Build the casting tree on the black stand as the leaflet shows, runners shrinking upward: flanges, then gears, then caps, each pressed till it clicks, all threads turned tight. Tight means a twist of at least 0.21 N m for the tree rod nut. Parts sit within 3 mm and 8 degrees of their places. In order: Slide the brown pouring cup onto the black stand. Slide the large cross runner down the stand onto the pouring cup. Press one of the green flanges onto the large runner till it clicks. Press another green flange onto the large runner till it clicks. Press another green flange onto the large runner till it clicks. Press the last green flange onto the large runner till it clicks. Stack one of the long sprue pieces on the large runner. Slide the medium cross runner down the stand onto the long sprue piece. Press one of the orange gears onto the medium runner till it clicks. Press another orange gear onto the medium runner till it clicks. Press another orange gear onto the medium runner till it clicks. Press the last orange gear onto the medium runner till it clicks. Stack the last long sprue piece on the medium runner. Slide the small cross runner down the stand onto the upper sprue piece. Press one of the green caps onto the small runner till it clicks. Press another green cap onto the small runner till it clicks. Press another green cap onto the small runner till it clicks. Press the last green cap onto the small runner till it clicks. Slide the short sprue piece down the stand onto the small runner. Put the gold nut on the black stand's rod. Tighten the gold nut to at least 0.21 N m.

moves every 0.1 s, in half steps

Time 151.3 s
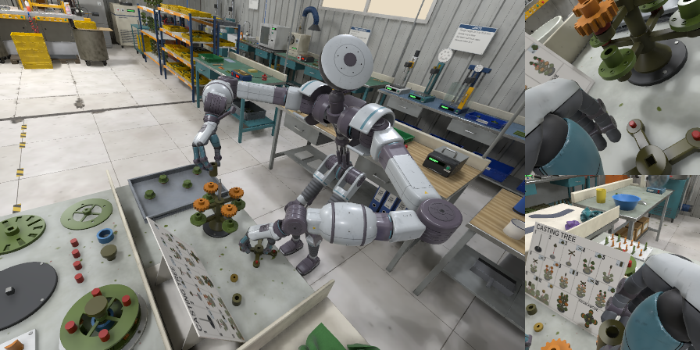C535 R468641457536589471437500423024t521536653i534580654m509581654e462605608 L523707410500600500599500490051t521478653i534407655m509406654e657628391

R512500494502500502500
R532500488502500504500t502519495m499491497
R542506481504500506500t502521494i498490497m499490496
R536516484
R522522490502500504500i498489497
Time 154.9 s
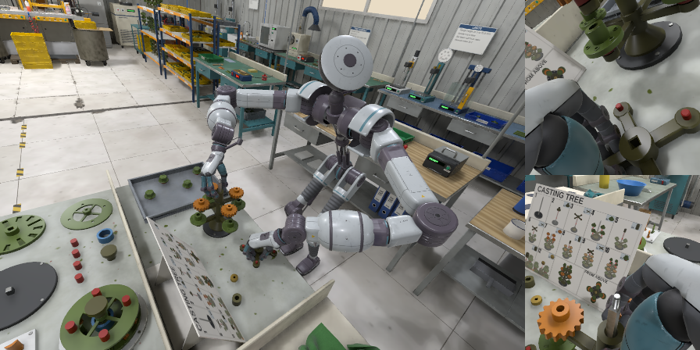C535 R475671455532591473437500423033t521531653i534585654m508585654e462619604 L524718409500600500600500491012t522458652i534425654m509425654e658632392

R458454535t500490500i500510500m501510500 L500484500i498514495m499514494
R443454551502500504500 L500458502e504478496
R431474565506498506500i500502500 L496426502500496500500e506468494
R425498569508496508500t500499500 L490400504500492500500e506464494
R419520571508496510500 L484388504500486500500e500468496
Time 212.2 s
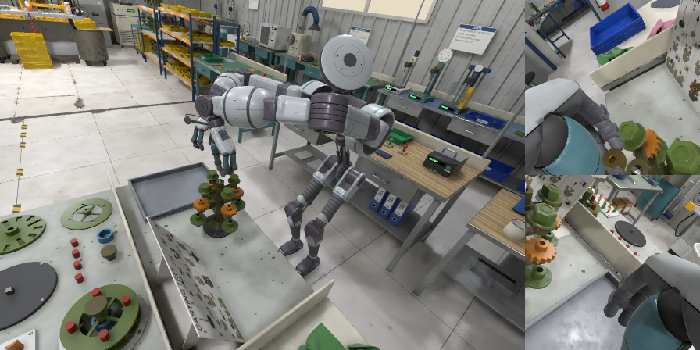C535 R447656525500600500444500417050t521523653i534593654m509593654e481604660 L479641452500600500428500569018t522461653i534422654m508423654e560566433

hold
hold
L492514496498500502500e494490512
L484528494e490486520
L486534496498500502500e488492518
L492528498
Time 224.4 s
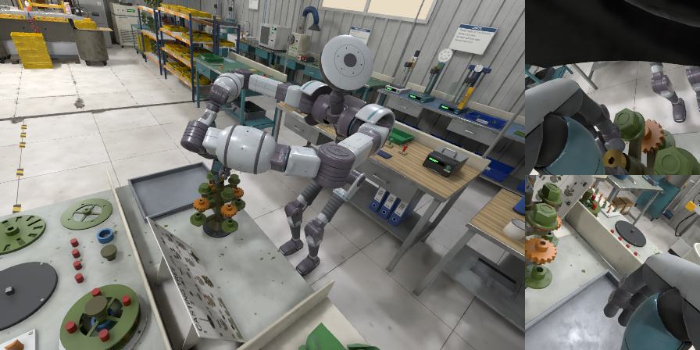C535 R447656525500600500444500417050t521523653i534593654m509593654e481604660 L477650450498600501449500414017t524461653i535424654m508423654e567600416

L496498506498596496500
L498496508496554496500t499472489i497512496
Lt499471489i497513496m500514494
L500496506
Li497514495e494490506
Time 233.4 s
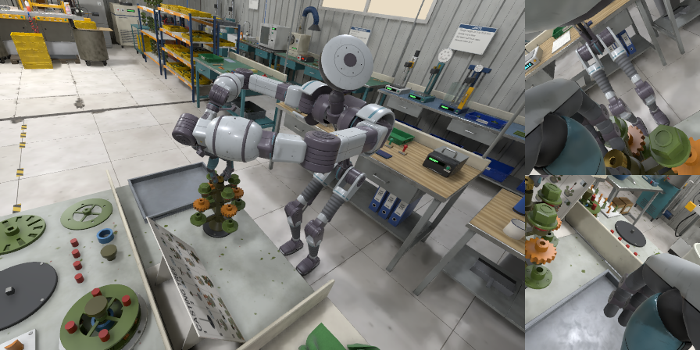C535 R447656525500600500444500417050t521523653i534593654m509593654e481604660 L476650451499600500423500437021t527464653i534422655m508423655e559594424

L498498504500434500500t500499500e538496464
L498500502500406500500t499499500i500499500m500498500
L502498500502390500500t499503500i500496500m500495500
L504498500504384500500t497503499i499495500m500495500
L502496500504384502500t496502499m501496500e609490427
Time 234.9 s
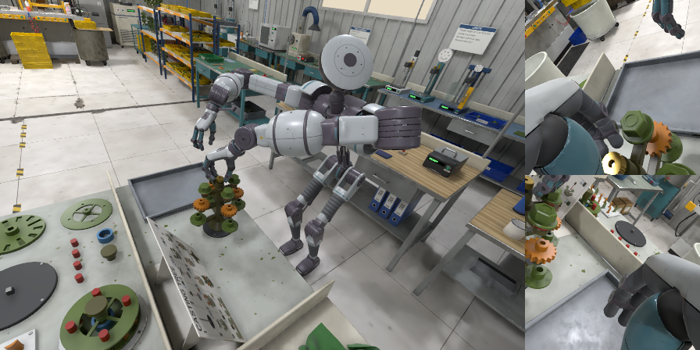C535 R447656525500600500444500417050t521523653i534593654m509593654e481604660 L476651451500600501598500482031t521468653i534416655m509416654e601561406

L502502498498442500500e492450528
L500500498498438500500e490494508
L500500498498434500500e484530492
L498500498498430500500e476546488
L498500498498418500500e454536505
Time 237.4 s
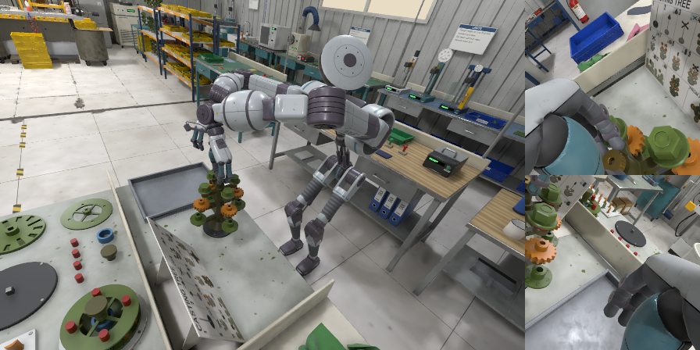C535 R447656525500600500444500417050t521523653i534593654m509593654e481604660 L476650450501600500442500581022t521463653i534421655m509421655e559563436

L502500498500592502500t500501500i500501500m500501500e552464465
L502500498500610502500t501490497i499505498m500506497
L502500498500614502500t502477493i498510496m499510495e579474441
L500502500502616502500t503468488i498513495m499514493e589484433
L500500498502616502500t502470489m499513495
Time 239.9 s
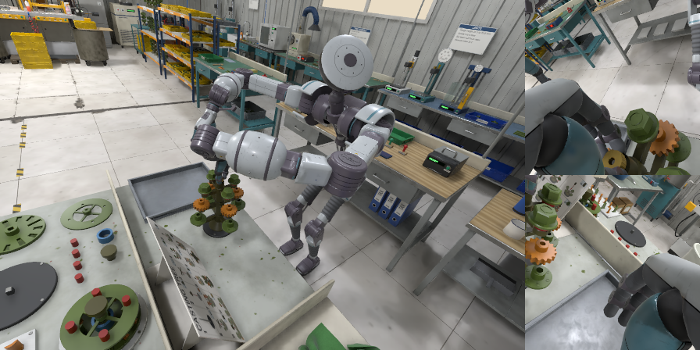C535 R447656525500600500444500417050t521523653i534593654m509593654e481604660 L477651450499600501480500402018t524462653i534425654m509423654e578603408

L494498506498616498500e393482583
L496498506498616498500e409470581
L496498506498602498500e429458571
L498498506498562498500
Lt499473490i498513495
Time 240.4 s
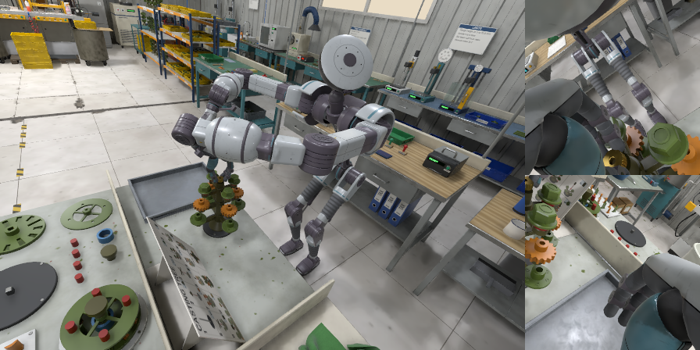C535 R447656525500600500444500417050t521523653i534593654m509593654e481604660 L476651450499600501418500443018t526462653i534424655m509424654e559596424

hold
hold
L498498506498496500500t498475492i497512496m500511495e500486502
L498498506498490500500t499489497i499505498m500505498e502480500
L498498506500480500500t501500500i499500500m500501500e506476496
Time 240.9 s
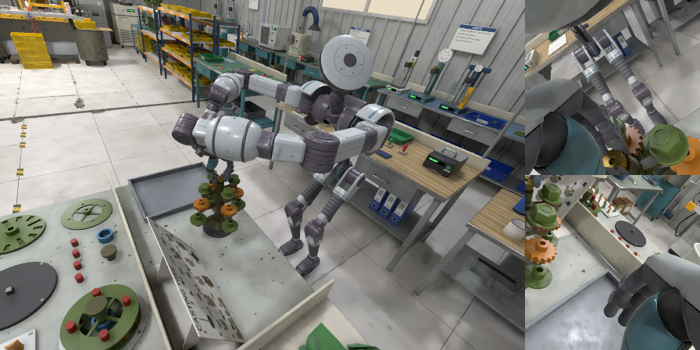C535 R447656525500600500444500417050t521523653i534593654m509593654e481604660 L477651450500600500420500440019t525463653i535424654m509423654e559594424

L498498506502466500500t501500500i500499500m500499500
L498498504500436500500t500500499e540498464
L498500502500406500500t499500500i500500499m500499500
L500498500502390500500t499500499i500499499m500497500
L502500500504384500500t499503500i499495500m500495500e601504423
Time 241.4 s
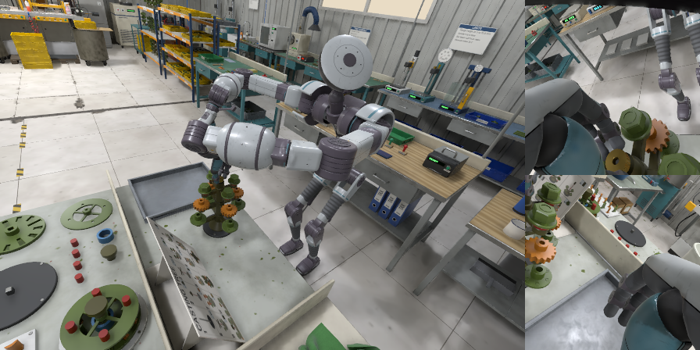C535 R447656525500600500444500417050t521523653i534593654m509593654e481604660 L476651451500600498476499403025t524467653i535421654m509421654e570594415

L502498500502384502500t498503499i499494500m500495500
L502496500502386502500t498502500i499496501e611470437
L502498500502392504500t498501500
L502498500504398504500m500499500e592444465
L502502500504410504500t499499500
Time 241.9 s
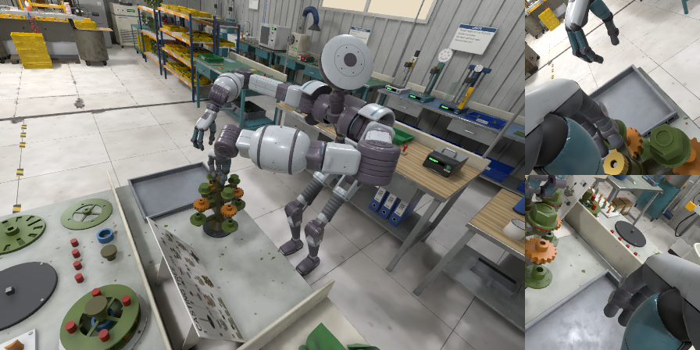C535 R447656525500600500444500417050t521523653i534593654m509593654e481604660 L476651451501600499564498423033t522470653i534416655m509417654e594585402

L502500500502420504500t499498500e552420497
L502502500500428502500
L502500500500432502500e520400526
L500500500500438502500
L500500500500442500500e493390552
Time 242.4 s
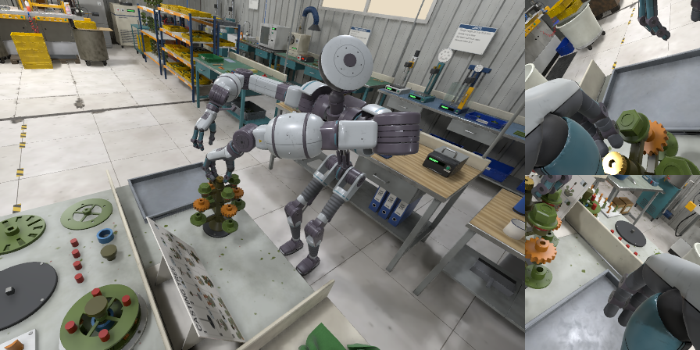C535 R447656525500600500444500417050t521523653i534593654m509593654e481604660 L476651451500600500596500471032t521468653i534416655m509416654e601564405

L502502498498444500500e489408550
L502500498498442500500e490442534
L502502498498440500500e492488510
L500498498498438500500e488516496
L498500498498436500500e482538488
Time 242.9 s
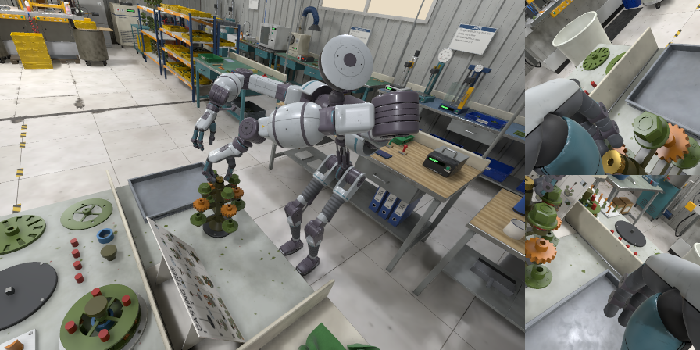C535 R447656525500600500444500417050t521523653i534593654m509593654e481604660 L477651451501600501598499522031t521468653i534416655m509416654e599553411

L498500498498426500500e468540494
L500502498498410500500
L498498500496398500500
L498498502496390498500e407472571
L498498502496386498500
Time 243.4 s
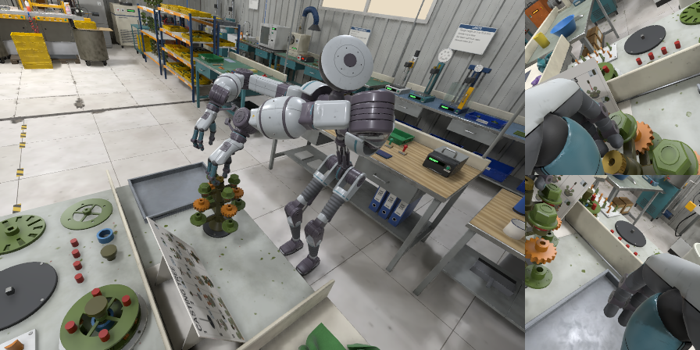C535 R447656525500600500444500417050t521523653i534593654m509593654e481604660 L476650450499600502550499586031t521468653i534416655m509416654e586556417

L500500500496384496500e401488581
L500502498496384496500
L500500498498384496500e411514571
L500500500498384496500
L500498502498384496500e429524561
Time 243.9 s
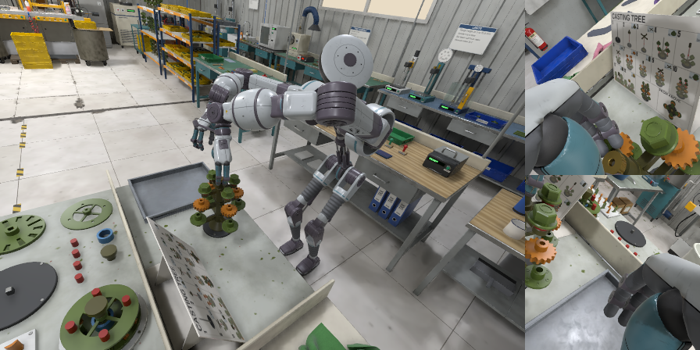C535 R447656525500600500444500417050t521523653i534593654m509593654e481604660 L476650450498600501455498589031t521468653i534416655m509416654e565558433

L500502502498406494500e445520551
L500498500498448496500
L502500500498482496500
hold
hold
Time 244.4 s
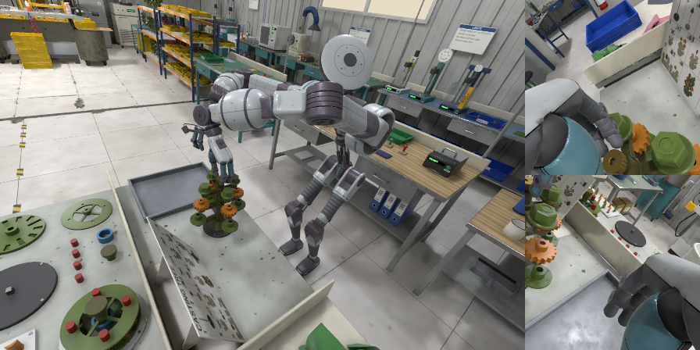C535 R447656525500600500444500417050t521523653i534593654m509593654e481604660 L477650450500600500428500569031t521468653i534416655m509416654e557561439

hold
L498500500
L498500500500502500500t500497500i500504500m500502500
L500500500500506500500t500494500i500506500m500506500
L500498500500514500500t500496500m500504500
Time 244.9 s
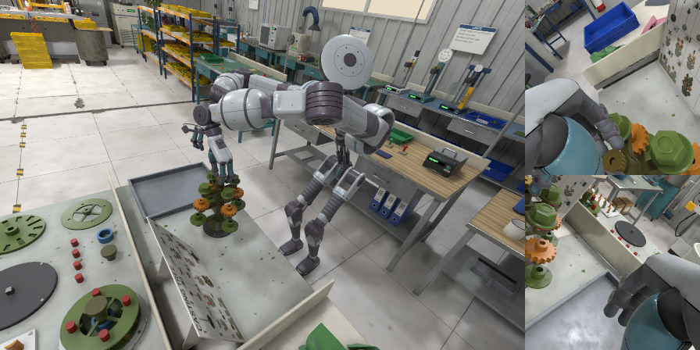C535 R447656525500600500444500417050t521523653i534593654m509593654e481604660 L476650450500600500430500571024t521465653i534420655m509420654e557560439

L500498498500524500500t500496500i500506499m500504500
L500500498500544500500t500502500i500501500m500501500
L502500498502576502500t501490497i499505498m500504498e542468473
L502500500502602502500t502478493i498509497m500509496e561482445
L502498500500614502500t503469489i498515495m499514494e575502423
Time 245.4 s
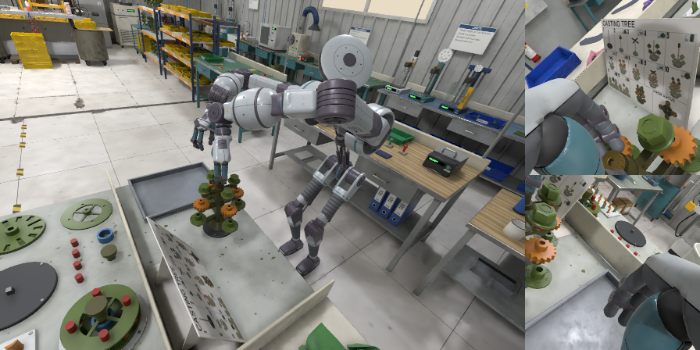C535 R447656526500600500444500417050t521523653i534593654m509593654e481604660 L476651450501600500481500598019t522462653i533424654m509422653e565556434

L502500498500614502500m499513495e583506419
L502500498502614502500i498514495
L502498498502616502500e599504423
L502500498502616504500
L502500498502610504500t501471489i497512496e597526429
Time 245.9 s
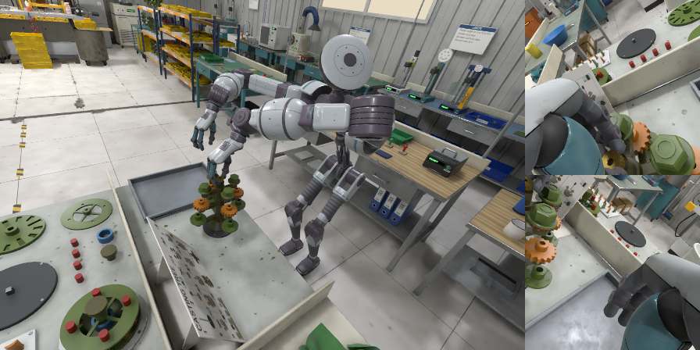C535 R447656526500600500444500417050t521523653i534593654m509593654e481604660 L476651451501600499572500569017t523462653i534426654m508423653e586559415

L500500496504602502500
L500500496504594502500e571536449
L498500496504584502500
L498500496502574502500e540532470
L496500496502566502500t500471490
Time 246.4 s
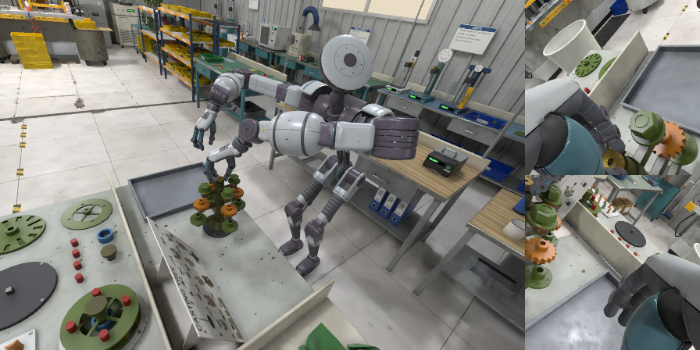C535 R447656525500600500444500417050t521523653i534593654m509593654e481604660 L477651451501600498600499502017t523462652i534425654m508423653e601567404

L496498498504564502500
L494498498504566502500e508580472
L494498498504566500500e500610470
L494498498502566500500e490614476
L494498498502570500500t499471490
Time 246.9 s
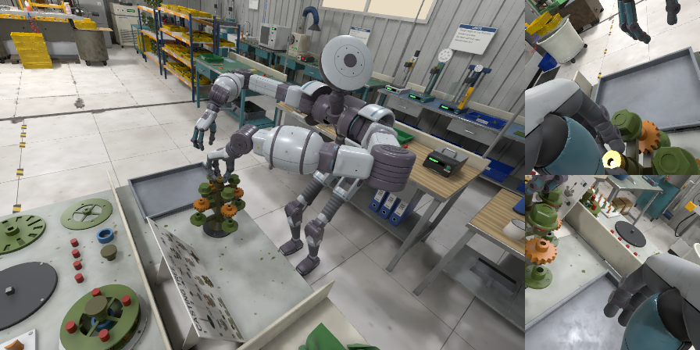C535 R447656525500600500444500417050t521523653i534593654m509593654e481604660 L477651451500600499586499448017t523462653i534426654m508424653e603586398

L494498500502576500500
L492496500502580500500e448558515
L492496500502588500500t498472490i498511496m500510496e430544527
L492496502502598500500e414536539
L492498502502606500500e395530553
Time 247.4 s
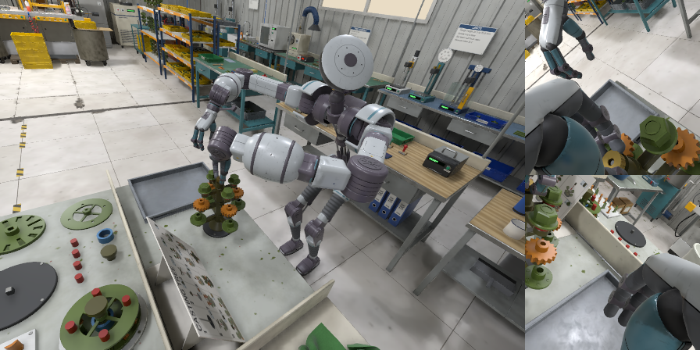C535 R448656525500600500444500417050t521523653i534593654m509593654e481604660 L477651450499600500526500404017t523462653i534425654m508423654e590601401

L492498504500612500500t497474491e391518563
L492498506500614498500t501474491m500511495e387494575
L492498506498616498500e391484581
L494498506498616498500e399476583
L496498506498614498500e415460579
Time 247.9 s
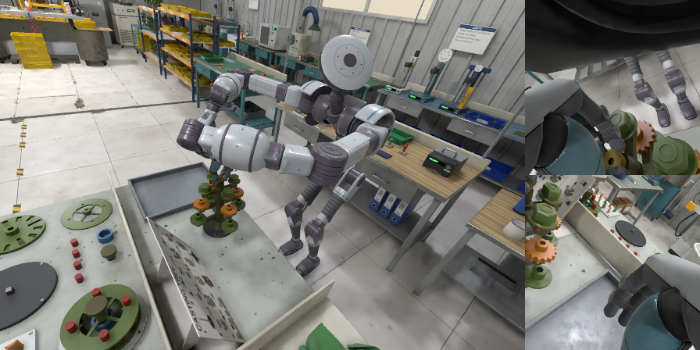C535 R447656525500600500444500417050t521523653i534593654m509593654e481604660 L477651450498600501434500425017t525461653i534425654m508423654e566601417

L496496506498580498500t499473490i497513495m500511495
hold
L498498506498508498500
Lt498472490i498515495m500512495
hold
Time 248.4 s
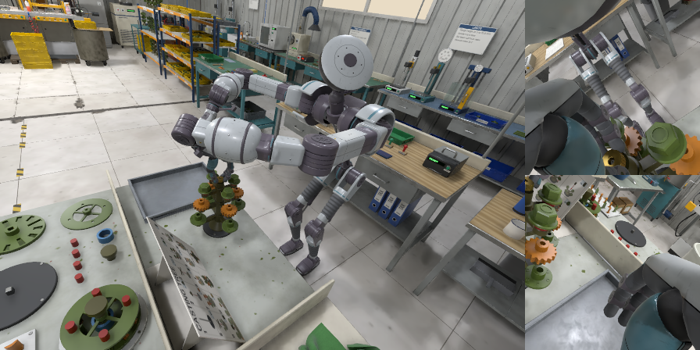C535 R447656525500600500444500417050t521523653i534593654m509593654e481604660 L477651450500600501417500444017t525461653i534424654m508423654e559597424

Lt499483494i498509497m500507497e496490504
L498498506500494500500t500497499i499501499m500501499
L498498506500488500500t500501500i499499500m500499500e502478500
L498498506500478500500i499499500e512474494
L498498506500458500500t499500500m500499500
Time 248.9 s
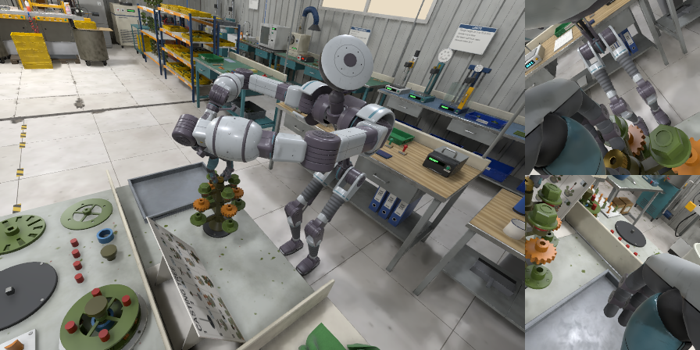C535 R447656525500600500444500417050t521523653i534593654m509593654e481604660 L476651450500600500424500435022t526464653i534421655m508422654e559593424

L498500504500424500500t499500500i499500500m500499500
L500500500500398500500t499502499i500497499m500496500
L502498498502388500500t499502499i500496499e591504425
L502498500504386502500t500502499
L502496500502384502500i500499500e609478431
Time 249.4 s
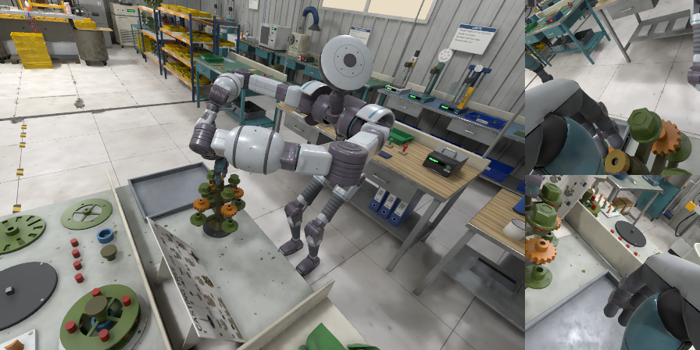C535 R447656525500600500444500417050t521523653i534593654m509593654e481604660 L476651451501600498502498400030t525468653i534417654m508418654e577594410

L502498500502388502500t501500500
Re500496500 L502498500502394504500e599452455
L502502500502402504500
L502498500502414504500t501498500e564426487
L502500502502424504500
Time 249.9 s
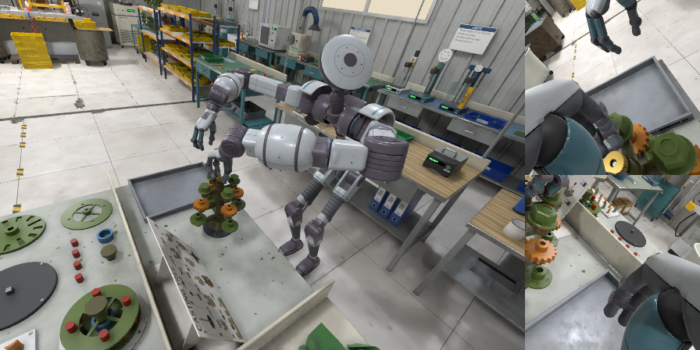C535 R447656525500600500444500417050t521523653i534593654m509593654e481604660 L476651451501600499576499435029t526468653i534418654m508418654e598581401

L500500502500430504500
L500502500500434502500e516402528
L500502500500440502500t500498500
L502502500500444500500
L502500500498446500500e491418544
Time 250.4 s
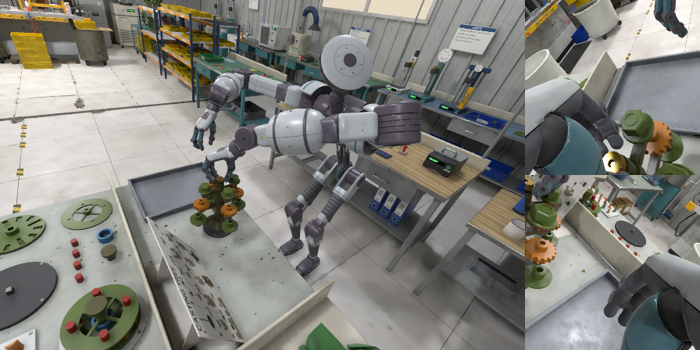C535 R447656525500600500444500417050t521523653i534593654m509593654e481604660 L476651451501600501599500484029t526467653i534418654m508418654e601558408

L500500498498444500500e488452530
L500500498498440500500e486494510
L500502498498436500500e486526492
L500500496496432500500t499501500i500499500e478546486
L500500496496420500500t497501500m500499500e460536500
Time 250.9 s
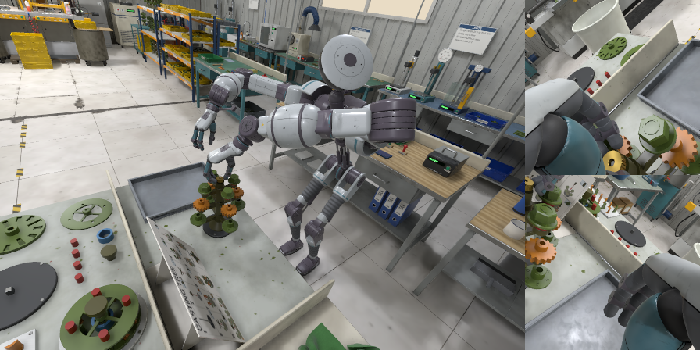C535 R447656525500600500444500417050t521523653i534593654m509593654e481604660 L476651450500600501593499537028t525467653i534418654m508418654e598557410

L500500498498406500500
L498498502498396498500e417480557
L498500502496390498500t498501501i500499501e403472575
L498500502496386496500m501499501
L498498500496384496500t499500500e401494579
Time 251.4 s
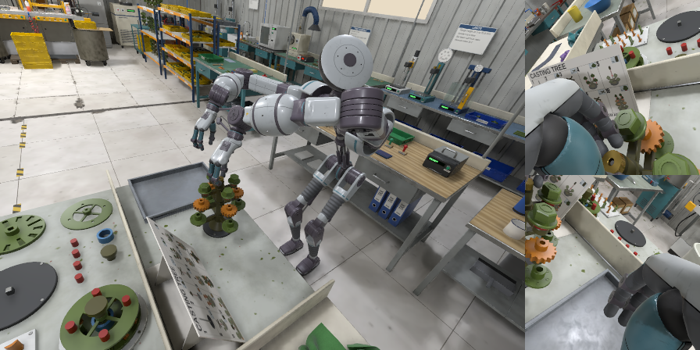C535 R447656526500600500444500417050t521523653i534593654m509593654e481604660 L476651450499600502526498596031t522468654i534416655m509417654e580556421

L500500498496384496500
L502500498496386494500e413516571
L502502500498386494500e423522565
L500498502498386494500e433522561
L500500502498416496500
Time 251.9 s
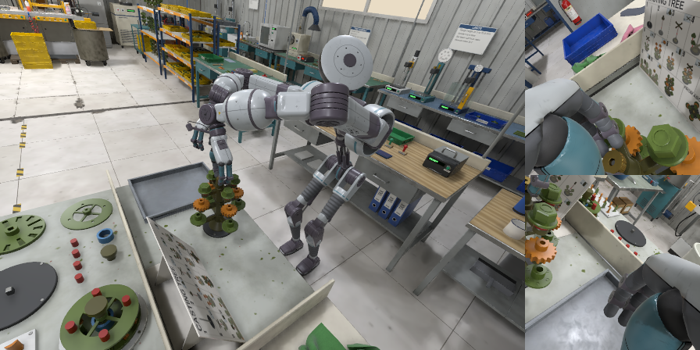C535 R447656525500600500444500417050t521523653i534593654m509593654e481604660 L476650450499600501434499575031t522467653i534416655m509416655e560560436

L500498502498460496500
hold
hold
L500500500
Lt499498500i500503500m500503500
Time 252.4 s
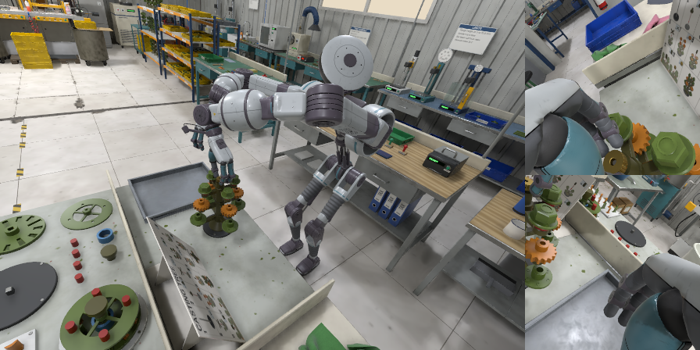C535 R447656525500600500444500417050t521523653i534593654m509593654e481604660 L477650450500600500428500569031t522467653i534416655m509416655e557562438

L498502500500506500500t499495500i500507500m500507500
L500500498500512500500t499491500i500510500m500510500
L502500498500522500500t500491500i500506500m500506500
L502498500500540500500t500499499i500502499m500502499e518482490
L500500500500574500500t502486495i499506497m499506496e538468478
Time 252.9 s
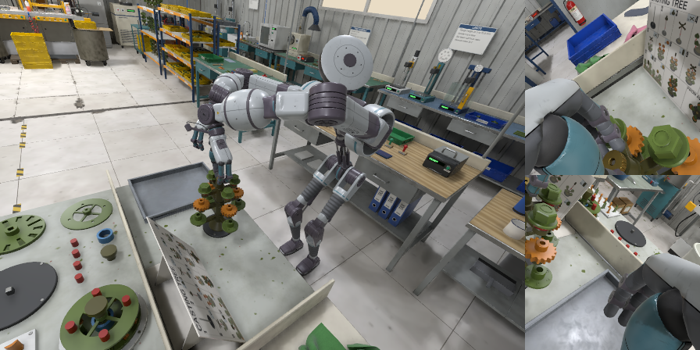C535 R447656525500600500444500417050t521523653i534593654m509593654e481604660 L476650450501600500445500583022t522464654i534423655m509422655e559560437

L500502500500602502500t502475491i498512496m499512494
L500500500502616502500t503469489i497515495m499515493e575466445
L500498498502620502500
L500500498502620502500m499515494e595488427
L500500498502620502500
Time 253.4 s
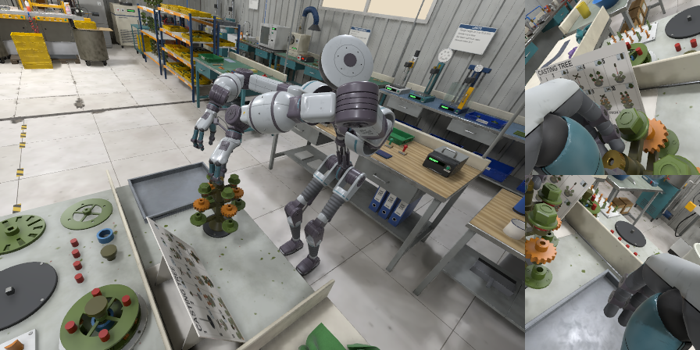C535 R447656525500600500444500417050t521523653i534593654m509593654e481604660 L476651450502600500541500591018t522463653i533425654m508424654e576554425

L500500498502620502500t503470489e605516419
L500500498502616504500
L500500498504602504500e585530437
L500500498504590502500e565520457
L498500498504580502500e548518469
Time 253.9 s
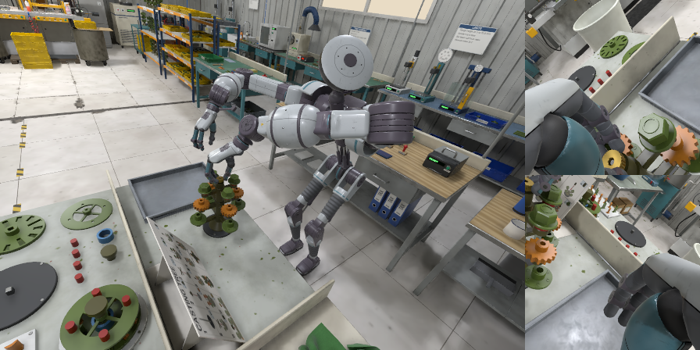C535 R447656525500600500444500417050t521523653i534593654m509593654e481604660 L477651451501600498597499525018t523462653i533425654m508424654e597559409

L498500500504572502500t501470489m500513494
L496500500504566502500
L496498500504564502500e520570464
L494498500502564502500e510604460
L494498502502566502500e504630460
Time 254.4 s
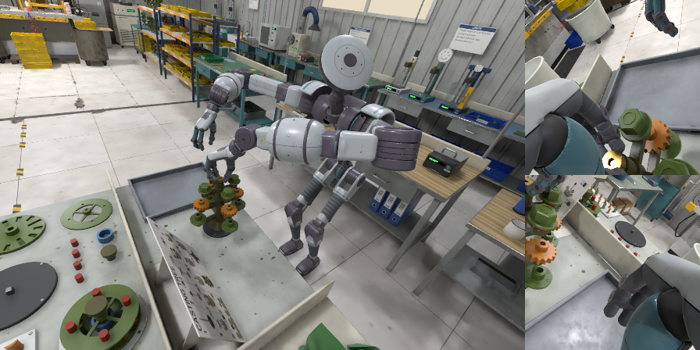C535 R447656525500600500444500417050t521523653i534593654m509593654e481604660 L477651451500600499596500473018t522463653i533425654m508424654e603573401

Re500504500 L494496500504566500500e490640470
L494496500504568500500
L494496502502566500500t500470489
L494496504502564500500
L494496504502562500500
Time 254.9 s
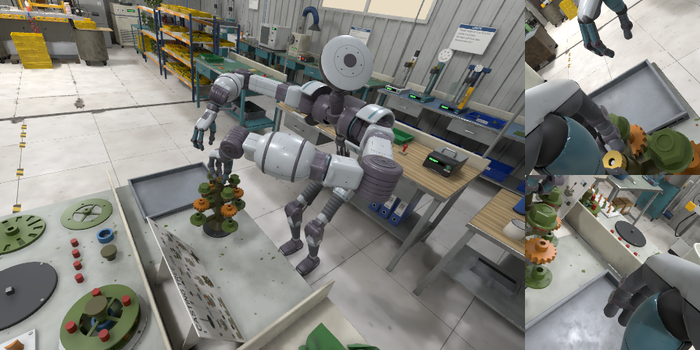C535 R447656525500600500444500417050t521523653i534593654m509593654e481604660 L477652451500600499563500422018t524463653i533425654m508425654e598597398

L494496502502564500500t498469489m500512495
L494496504502564500500e440526527
L494496504500562498500
L494496504500562498500
L496496504500564500500t496470488e434506537
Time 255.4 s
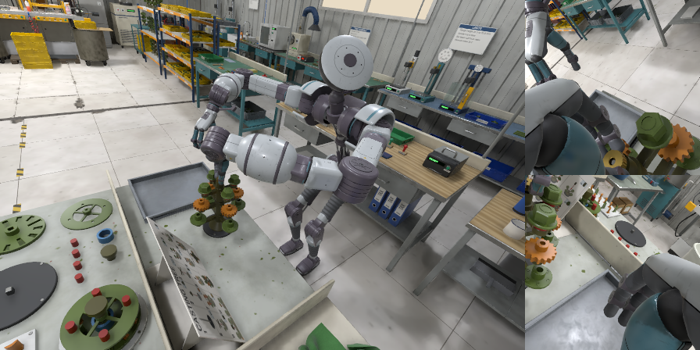C535 R447656525500600500444500417050t521523653i534593654m509593654e481604660 L477651450499600500514500401018t525463653i534424654m508425654e585604404

L496496506500564500500
L496496506500564498500
L496496506500564498500e433486547
L496496506500564498500t493470489
L498496506498564500500e445480545
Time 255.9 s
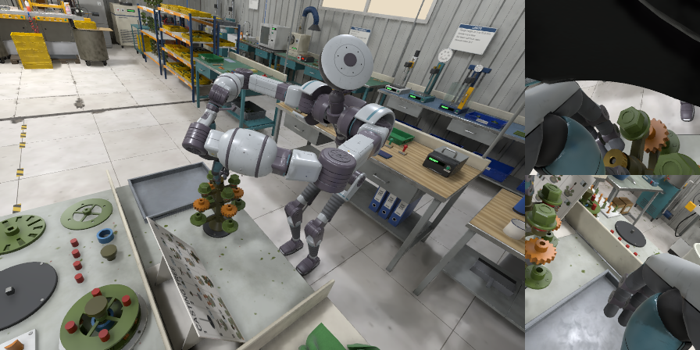C535 R447656525500600500444500417050t521523653i534593654m509593654e481604660 L476651450499600501466500406018t526462653i534423655m508425654e571603413

L498496506498564498500
L500496504498564498500i498516495m500509496e453482545
L502496504498560498500e455466543
L504496500498540498500t503473490i498519494m500506497
Lt509476492i497523493m500506498
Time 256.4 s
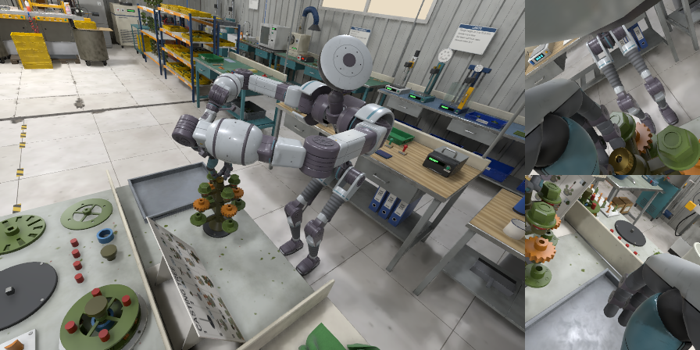C535 R447656526500600500444500417050t521523653i534593654m509593654e481604660 L476651452500600501425500433000t510449648i535423655m509433651e560598423

Lt514480494i497520494m499507497
Lt514483495
Lt514485496i496518494m499507497
Lt513488497i496516495m500504498
L504502488498498500500t510499501i497507497m501496501
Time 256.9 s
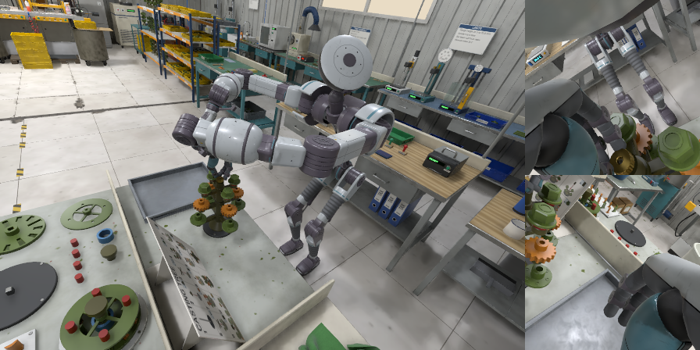C535 R447656526500600500444500417050t521523653i534593654m509593654e481604660 L476650452500600500425500433001t510449649i535423656m508433652e560598423

L504502488500494500500t507513503i499495499m501486502
L504502488500490498500t506517504i500492499m501486502
L504504490500484498500t508519504i500493499m500487502e512496490
L504504494500476498500t512515503
L502500500500454500500t510508502i499499500
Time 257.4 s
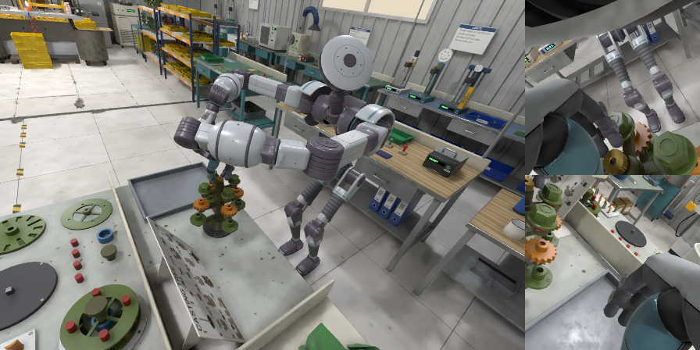C535 R447656525500600500444500417050t521523653i534593654m509593654e481604660 L476651450500600500435500424034t520470653i534415654m509417654e562598421

L500498502500424500500t504501500m500499500e555502451
L500498500500402500500t500497500i500501500
L500498498502392500500e593496431
L502500498502390502500t499497500
L500498500502390502500e605476439
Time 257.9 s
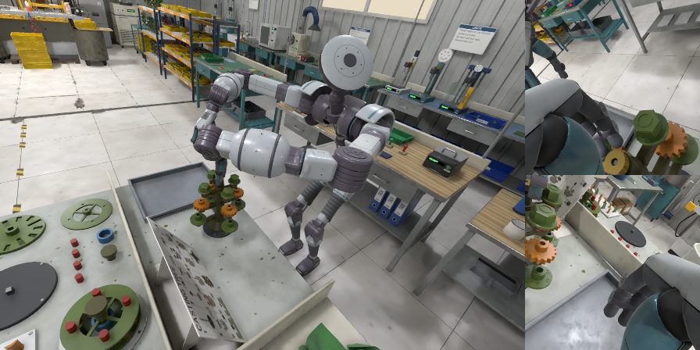C535 R447656525500600500444500417050t521523653i534593654m509593654e481604660 L476651451501600498515498401032t522468654i534416655m509416654e580597407

L502498500502394502500
L500498502504402502500e590450463
L502500502502410504500
L500498500502418504500
L502500502502426504500e540430500
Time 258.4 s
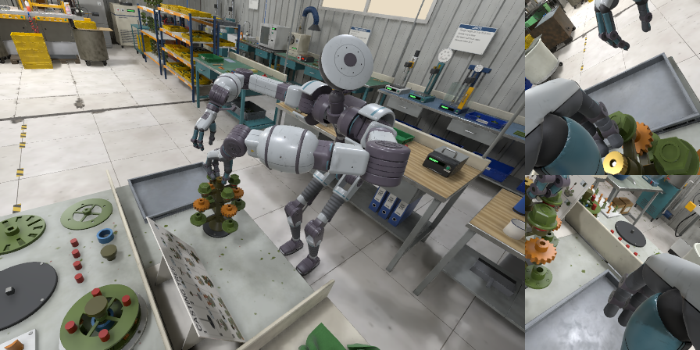C535 R447656525500600500444500417050t521523653i534593654m509593654e481604660 L476651451501600499581499442032t521468654i534416655m509416654e599584400

L500500500502434502500
L500500502500456502500
hold
hold
L500500498
